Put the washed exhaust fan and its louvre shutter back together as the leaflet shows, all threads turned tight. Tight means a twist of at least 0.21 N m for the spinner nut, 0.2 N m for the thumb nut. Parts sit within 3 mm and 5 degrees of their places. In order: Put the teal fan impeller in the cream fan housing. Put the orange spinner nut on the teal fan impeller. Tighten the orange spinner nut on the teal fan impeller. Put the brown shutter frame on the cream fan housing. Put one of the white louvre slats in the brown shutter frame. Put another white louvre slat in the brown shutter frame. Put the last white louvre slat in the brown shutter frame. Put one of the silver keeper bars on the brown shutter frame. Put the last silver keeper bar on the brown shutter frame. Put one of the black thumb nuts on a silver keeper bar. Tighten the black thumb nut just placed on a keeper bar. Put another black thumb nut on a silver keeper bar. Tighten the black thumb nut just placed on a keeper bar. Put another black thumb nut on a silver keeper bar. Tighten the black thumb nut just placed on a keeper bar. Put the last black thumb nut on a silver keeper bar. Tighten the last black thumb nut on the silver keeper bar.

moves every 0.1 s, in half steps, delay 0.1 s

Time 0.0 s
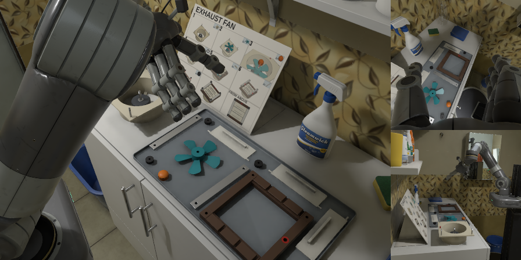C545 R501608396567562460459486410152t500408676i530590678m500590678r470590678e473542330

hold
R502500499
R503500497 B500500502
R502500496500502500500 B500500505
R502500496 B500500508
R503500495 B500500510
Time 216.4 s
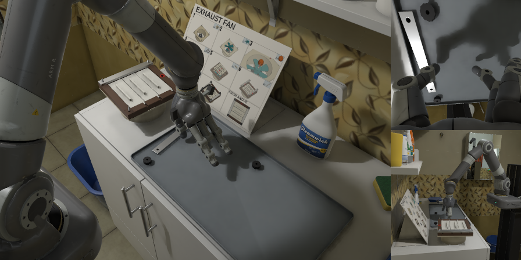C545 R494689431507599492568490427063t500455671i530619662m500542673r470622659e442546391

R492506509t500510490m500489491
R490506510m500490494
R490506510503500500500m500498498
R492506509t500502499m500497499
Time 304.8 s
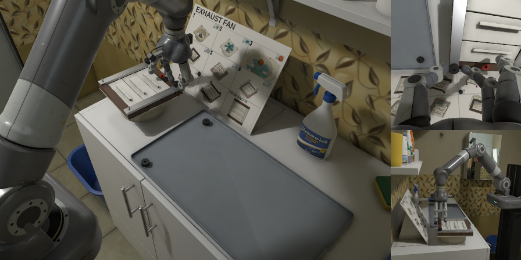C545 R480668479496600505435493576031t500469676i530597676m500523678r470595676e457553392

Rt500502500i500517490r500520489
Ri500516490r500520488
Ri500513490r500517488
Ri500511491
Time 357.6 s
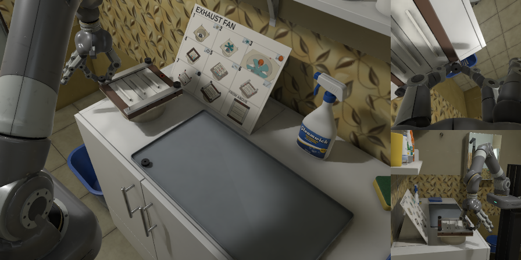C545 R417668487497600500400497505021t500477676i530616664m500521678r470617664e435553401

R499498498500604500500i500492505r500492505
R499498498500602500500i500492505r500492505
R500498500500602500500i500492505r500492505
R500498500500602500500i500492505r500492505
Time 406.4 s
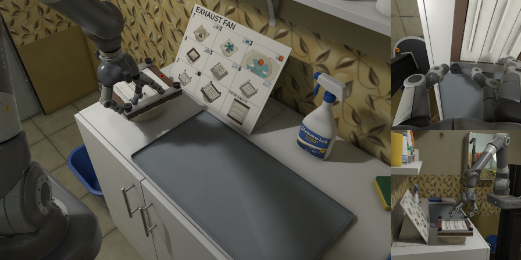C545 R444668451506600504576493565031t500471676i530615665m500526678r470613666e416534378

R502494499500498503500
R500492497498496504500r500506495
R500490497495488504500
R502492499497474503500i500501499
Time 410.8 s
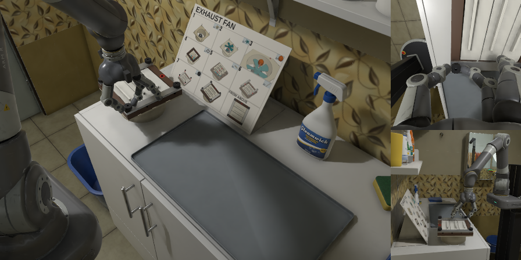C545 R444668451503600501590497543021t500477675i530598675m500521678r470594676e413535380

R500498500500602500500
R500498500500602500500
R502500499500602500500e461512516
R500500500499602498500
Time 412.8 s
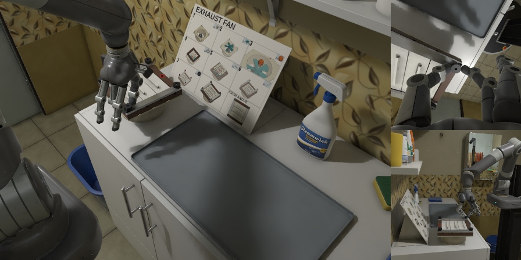C545 R444667451498600497452497412023t500476676i530598675m500522678r470594676e389546390

R500492500500472500500t500495500i500502499m500505500r500502499
R500496500500440500500t500495500i500514492r500516492
R500498500500412500500i500520487m500503500r500520489
R499498498500398500500i500519487
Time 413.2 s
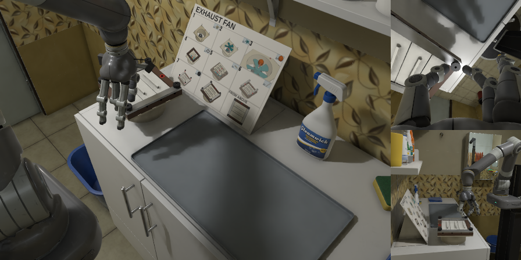C545 R444666451499600497475497403031t500472676i530601674m500526678r470597675e392544388

R500498500500396500500i500512491m500501500r500516488
R500500500500396500500i500509493
R500500500500396500500i500506495r500509493
R499500498500396500500
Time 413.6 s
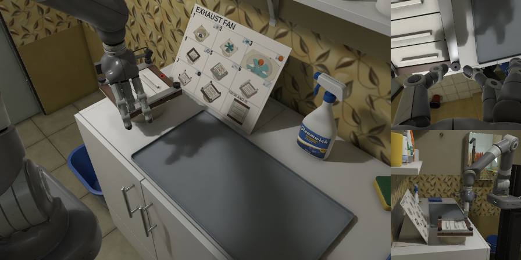C545 R444666451502600497560496420034t500470676i530622659m500528678r470620660e402538384

R499500498500396500500
R499500498500396500500i500502498r500502499
R502498499500396500500
R502498499500396500500
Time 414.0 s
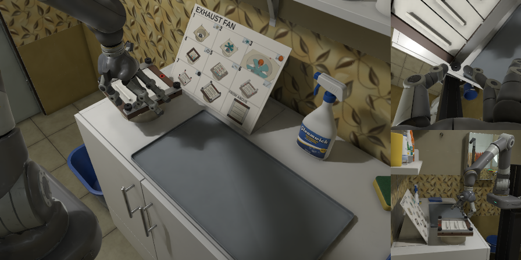C545 R444666451504600500599496489034t500470676i530622659m500528678r470625657e410535380

R500500500500398500500i500503497
R499500498498398501500
R500500497498396501500
R502500499501398502500
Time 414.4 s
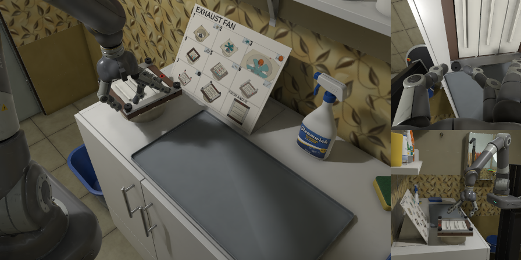C545 R444665451503600502577496564034t500470676i530622659m500528678r470625657e416533377

R502500499501400502500e519496492
R502498499500402500500
R500498500500402500500
R501500502500402500500
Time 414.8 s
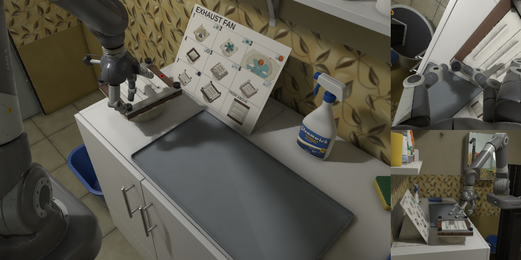C545 R444665450501600504511496599034t500470676i530622659m500528678r470625657e421533376

R503500500500402500500
R500500500500402500500
R500500500500400500500
R503500500500400500500
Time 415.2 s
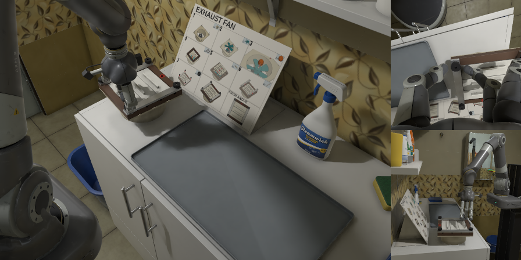C545 R444665450498600503439496579034t500470676i530622659m500528678r470625657e426533375

R501500502500402500500
R500500500498400501500
R500500500500398500500
R500500500500396500500e513504503
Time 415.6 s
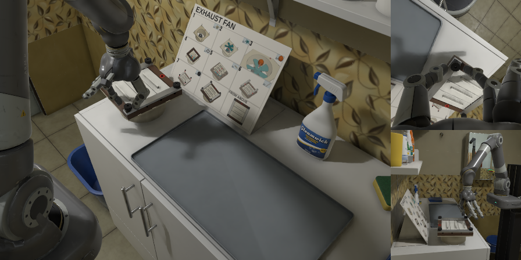C545 R444665450496600500401496513034t500470676i530622659m500528678r470625657e431534375

R500500500500396500500
R500504500500412500500
R501508502500440500500
R500510500500464500500t500505500i500503498m500495500
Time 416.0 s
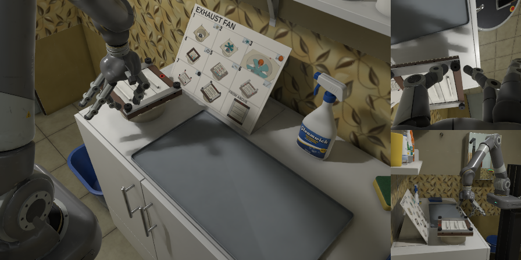C545 R444666451497600498416496446034t500470676i530622659m500528678r470625657e434535376

R500510500500480500500
R500506500500490500500t500505500m500495500
Rt500505500m500495500
R499500498500524500500t500505500m500495500
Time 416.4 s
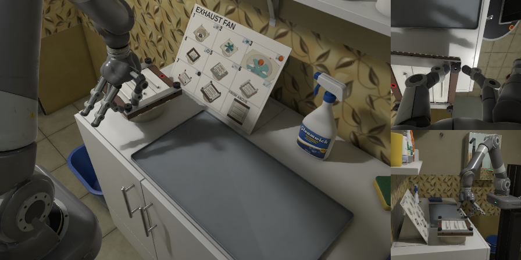C545 R444668451497600498425496434025t500475676i530624657m500523678r470625657e435535377

R499500498500566500500t500501500m500499500
R500500500500594500500t500503499i500497502m500495498r500498502
R500500497500602500500t500505498i500493506m500492497r500493506
R500500497500602500500i500493506r500491508
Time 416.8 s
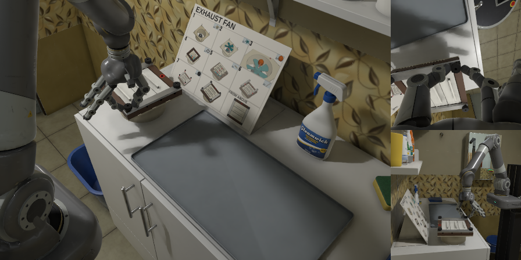C545 R444668451497600499402496481022t500476676i530623658m500521678r470624658e432535377

R500498497500602500500t500507498i500492506m500491497r500491507
R500498497500604500500i500492506r500492506
R499498498500602500500i500492506r500492506e470496501
R499498498500600500500t500506498i500492505r500492505
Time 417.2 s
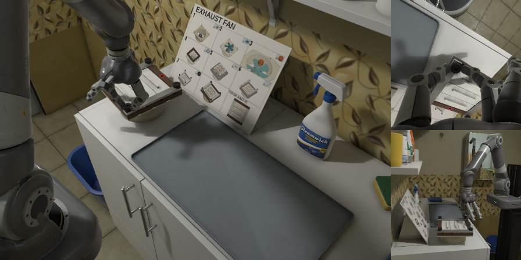C545 R444668451497600502418496557021t500477676i530614665m500521678r470614666e427534377

R499500498500600500500i500492505r500492505
R499498498500598500500i500492505r500496503
R499498498500596500500i500492505r500494503
R499500498500598500500i500492504r500496502
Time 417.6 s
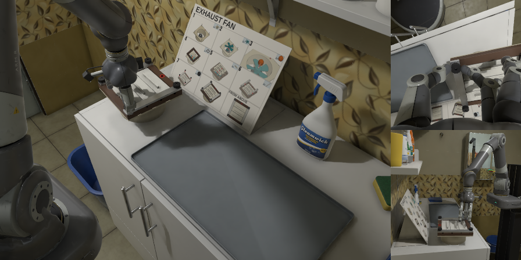C545 R444668451499600504479496598021t500477676i530605671m500521678r470607671e422533377

R499498498500598500500i500493503r500501499
R499498498500598500500
R499500498500600500500i500496502
R500498500500602500500e468506511
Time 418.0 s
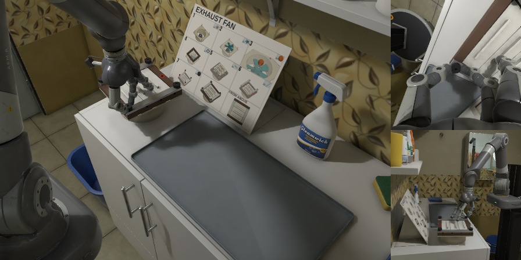C545 R444668450502600503553496585021t500477676i530597675m500521678r470602674e416534378

R500498500500602500500
R498498501500602500500
R500498500500602500500
R500498500500602500500
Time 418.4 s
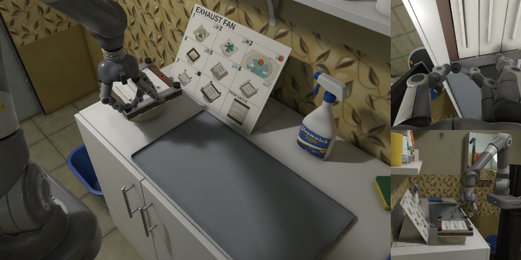C545 R444668451503600501597497523021t500477676i530594676m500521678r470603673e410536381

R500500500500602500500
R500498500500602500500
R500498500500602500500e460518517
R500498500499602498500
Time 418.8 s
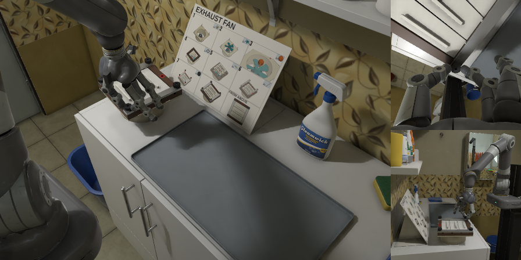C545 R444668451502600498584497447021t500477676i530594677m500521678r470603673e402539384

R500498500499602498500
R500500500500602500500
R502498499500602500500
R502498499500602500500
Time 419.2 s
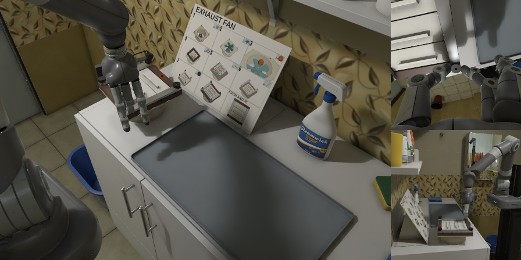C545 R444668451500600497521497402021t500477676i530594677m500521678r470603673e393543389

R502500499500602500500
R502498499500588500500
R500498500500548500500
R500498500500514500500
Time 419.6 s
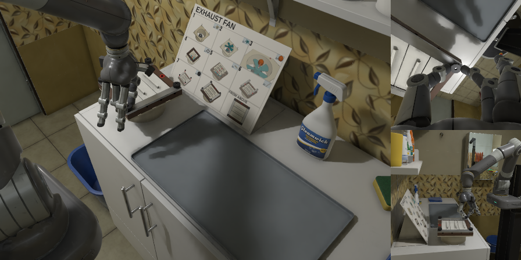C545 R444668451498600497454497411021t500477676i530594677m500521678r470603673e386548392

hold
hold
Rt500504499m500494498r500503498
R502496499t500501500m500499500r500501499
R500492497t500499500m500501500r500501500
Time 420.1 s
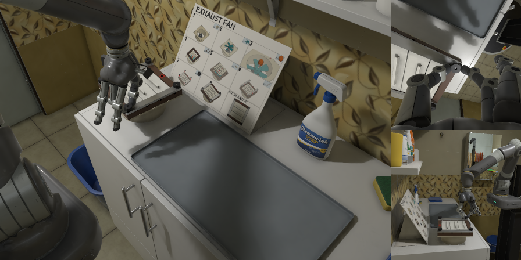C545 R444668451498600497452497412022t500476676i530594677m500521678r470602674e386548392

R499490498499498498500t500498500m500502500
R500490500499488498500t500496500m500504500
R500492500500474500500t500494500i500504498m500506500r500504497
R500496500500442500500i500516491r500512492
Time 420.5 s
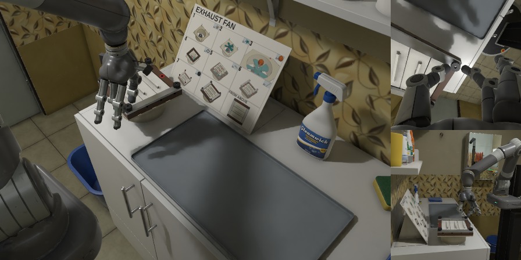C545 R444666451499600497461496408028t500473676i530595676m500525678r470603673e387547390

R500498500500414500500i500517491r500513491
R500498500500402500500i500516490r500513490
R499500498500400500500i500515490r500510492
R499500498500398500500i500513490r500509492
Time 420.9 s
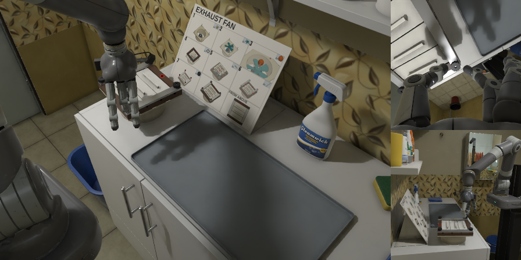C545 R444665451501600497522496403034t500470676i530612667m500528678r470616664e393542387

R499498498498400501500i500510492r500507494
R500498500498400501500
R500500500500400500500i500505496
R499500498501402502500
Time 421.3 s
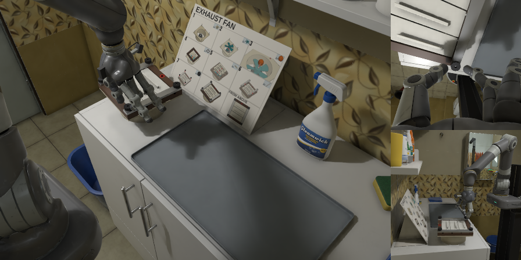C545 R444665451504600498589496455035t500470676i530621660m500528678r470624657e404537382

R499500498501400502500
R502500499500400500500i500501499
R502498499500400500500
R500498500500400500500
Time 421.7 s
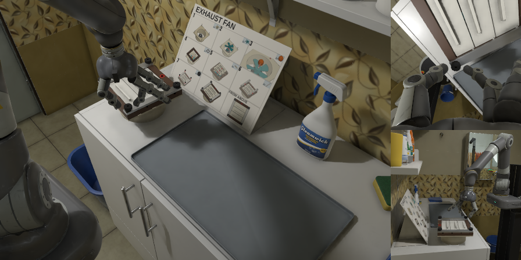C545 R444665451504600501595496530035t500470676i530625657m500528678r470624657e411534379

R500500497500400500500
R502500499500400500500e521496494
R500500500498400501500
R500500500498400501500
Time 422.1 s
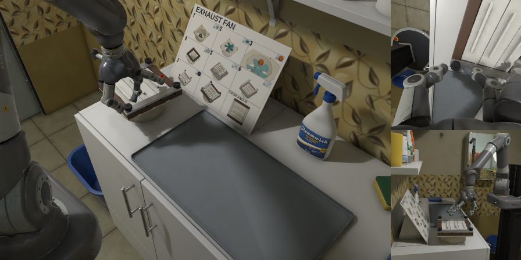C545 R444665450502600503547497588035t500470676i530625657m500528678r470624657e416533377

R503500500500400500500
R502498499500400500500
R500498500500400500500
R500500500500400500500
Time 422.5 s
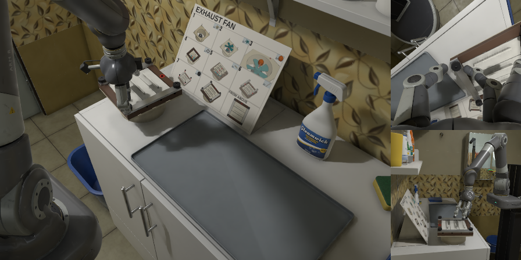C545 R444665450500600503471497596035t500470676i530625657m500528678r470624657e422533376

R502502499498406501500
R502506499498428501500
R501510502500454500500t500505500m500496500
R500510500500472500500t500506500m500495500
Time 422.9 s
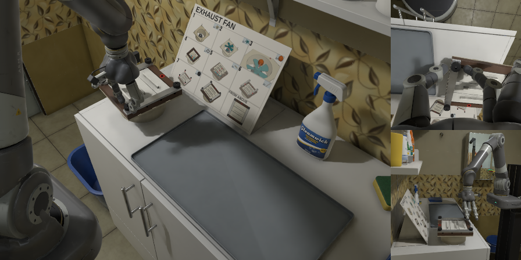C545 R444667451498600502425497566034t500470676i530625657m500527678r470624657e426533376

R499508498500484500500m500495500
Rt500506500m500495500
R500502500500506500500t500506500m500495500
R500500500500542500500t500503499m500497499
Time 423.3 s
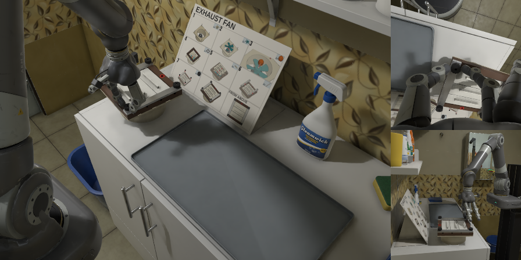C545 R444668450498600502421497561023t500476676i530625657m500522679r470624657e427534377

R500500500500580500500t500505498i500496504m500493497r500495504e476498502
R500500500500596500500i500493506m500491496r500493506
R500500500500598500500t500506498i500493506m500489497r500492506
R500498500500600500500i500492506m500490497r500492506
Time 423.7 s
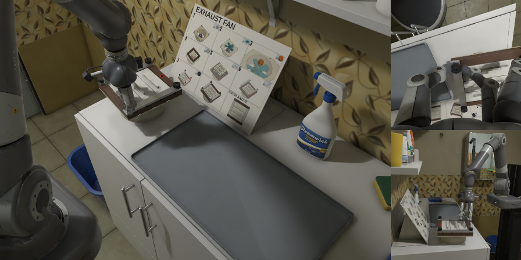C545 R444668450499600503477497597021t500477676i530619662m500522678r470618662e422534378

R500498500502600499500i500492506r500492506
R500500500502598499500i500492506r500492505
R499500498500598500500i500492505r500492505
R500498500500598500500i500492505r500492505e468504508
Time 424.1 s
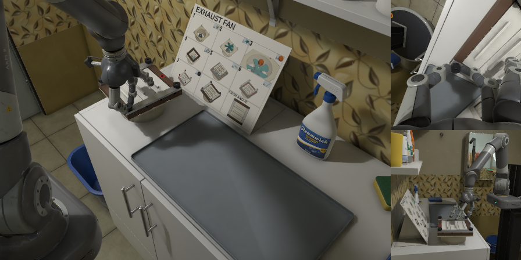C545 R444668451502600503551497586021t500477676i530610668m500522678r470609668e416534379

R500498500500598500500i500492505r500492505
R499500498500598500500i500492505r500492505
R500500497500598500500r500491504
R500498497500598500500
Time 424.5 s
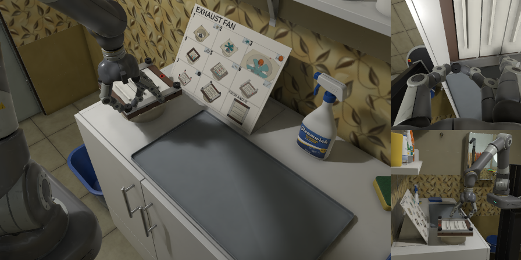C545 R444668451503600501596497528021t500477676i530601674m500522678r470600674e410535381

R500500500500600500500i500499500r500495502
R500500500499598498500e461514516
R500500500499598498500
R500500500502598499500i500497501
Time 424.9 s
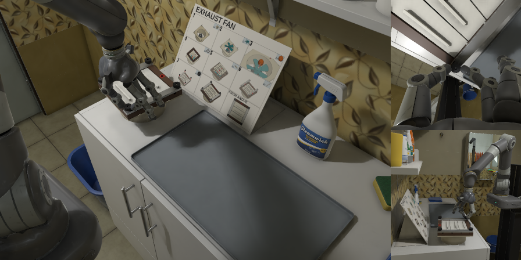C545 R444668451503600498588496454021t500477676i530600674m500521678r470595676e402538384

R500500500502598499500
R500500500500598500500
R500500500500600500500i500497501
R502500499500600500500e455526518
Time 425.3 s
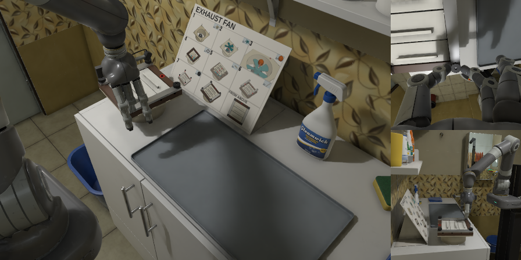C545 R444668451501600497531497405021t500477676i530597675m500521678r470595676e395542388

R502500499500598500500
R500500500500598500500
R500498500500590500500
R500498500500554500500
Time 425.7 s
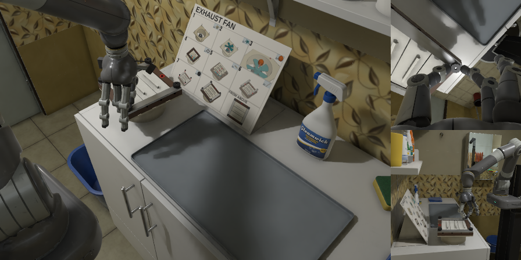C545 R444668451499600497459497409020t500477676i530595676m500521678r470595676e385549392

R500500500500518500500
hold
Rt500505498i500502499m500494498r500502499
Rt500503499i500504498m500497499r500504499
R499498498t500501500i500501500m500499500r500501500
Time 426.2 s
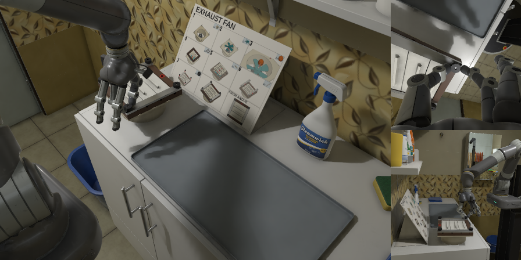C545 R444668451498600497452497412021t500477676i530595676m500521678r470595676e384550392

R499496498t500499500i500499501m500501500r500498501
R502494499t500498500m500502500r500497501
R502490499500498500500t500497500m500503500
R502490499500488500500t500496500i500499500m500505500
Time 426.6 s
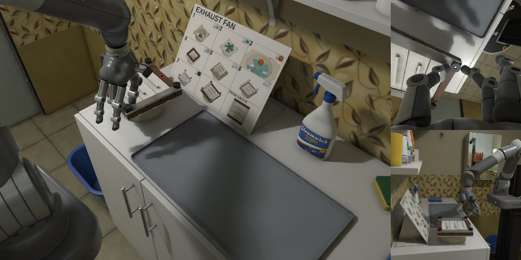C545 R444666451498600497453497412025t500475676i530595676m500523678r470595676e384549391

R500492500500472500500t500495500i500514492m500505500r500515492
R500496500499440498500i500520488r500517491
R500498500497410500500i500520488r500517490
R500498500498398501500i500515490r500516489
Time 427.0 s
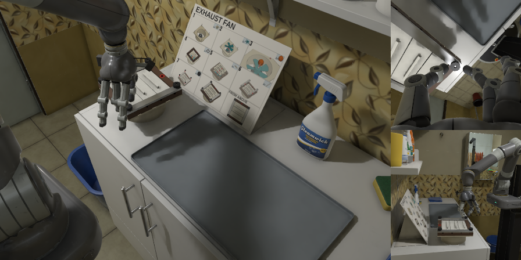C545 R444665451500600496495496400034t500470676i530612667m500527678r470610668e389545389

R500500500501396502500i500511492r500514490
R499500498501396502500i500508493
R499498498500396500500r500505496
R500500500500396500500i500503497
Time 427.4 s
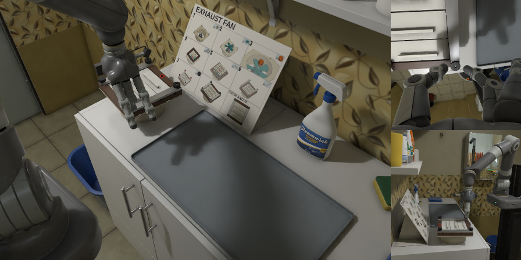C545 R444665451503600497568496427035t500470676i530623658m500528678r470623659e399539384

R500500500500398500500r500502498
R499500498500398500500
R499498498500396500500
R502498499500396500500
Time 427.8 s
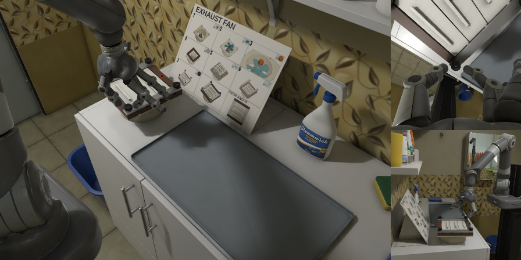C545 R444665451504600500600496499035t500470676i530625657m500528678r470624657e407536380

R502500499498396501500
R502500499498398501500
R499500498500398503500
R499500498501398502500e524494491
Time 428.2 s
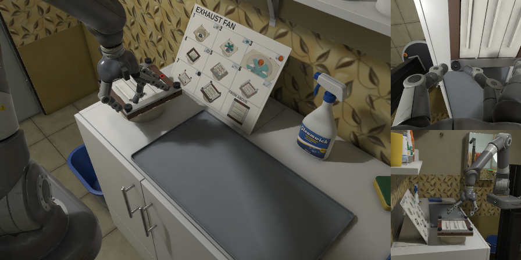C545 R444665450503600502571497571035t500470676i530625657m500528678r470625657e414534378

R502498499500400500500
R500500500500402500500
R503500500500402500500
R503500500500402500500
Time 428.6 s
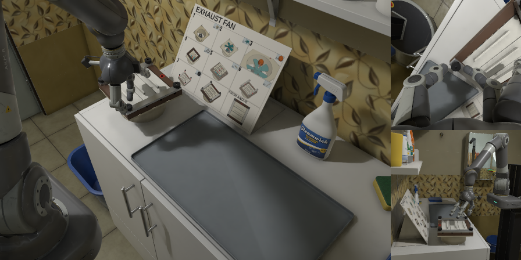C545 R444665450501600503501497600035t500470676i530625657m500528678r470625657e419533376

R500498500498400501500
R500500500498400501500
R503500500500402500500
R502500499500402500500
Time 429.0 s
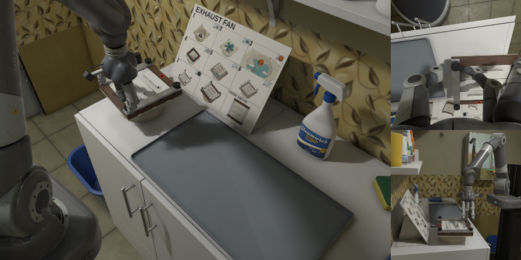C545 R444665450498600502431497573035t500470676i530625657m500528678r470625657e425533376

R500500500498402501500e515504503
R501500502498400501500
R501500502500398500500
R500500500501396502500
